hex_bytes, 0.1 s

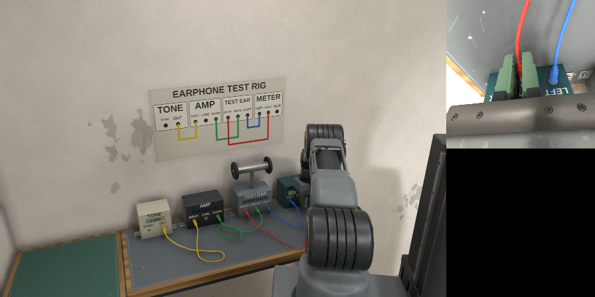R 295 703 1151, -3 100 8, -95 0 -31, 8. Base. Camera 1526, -1 38 93, 100 3 0

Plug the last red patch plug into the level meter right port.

7E18017FD800800800FED800800800
